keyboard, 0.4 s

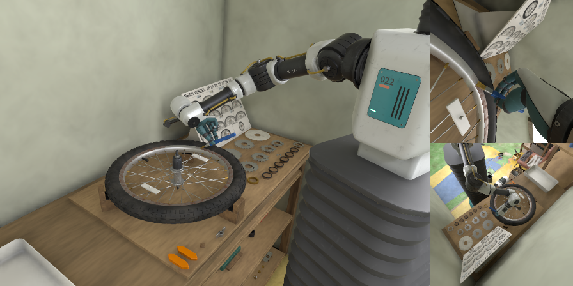R 17 555 1119, 55 82 -12, 21 0 98, 8, tips 15 33 124, 24 56 126, 6 57 125, -10 43 56, -22 42 51. Base. Camera 1477, 2 45 89, 100 -4 0

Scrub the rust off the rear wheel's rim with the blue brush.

> d11 r8 s10 e3 x8
